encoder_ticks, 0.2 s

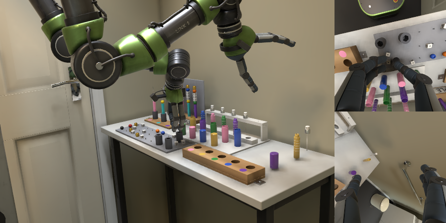R joints 16 2 118 9 -104 13, 578 -349 299, 78 -24 -58, 47 -39 79, 126, tips 0 -75 146, 12 74 147, -12 74 147. L joints -35 19 63 -38 -96 -71, 508 3 76, 0 0 -100, 29 96 0, 16, tips 0 17 146, 12 -16 147, -12 -15 147. Torso joints 779. Base. Camera -174 -952 416, 55 80 -24, 81 -58 -7
2231,2073,3385,2150,867,2201,126,0,-75,146,12,74,147,-12,74,147,1648,2269,2769,1614,958,1236,16,0,17,146,12,-16,147,-12,-15,147,779,0,0,2048

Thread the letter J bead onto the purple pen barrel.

2232,2073,3385,2150,867,2201,126,0,-75,146,12,74,147,-12,74,147,1639,2275,2747,1621,961,1256,16,0,17,146,12,-16,146,-12,-16,147,779,0,0,2048
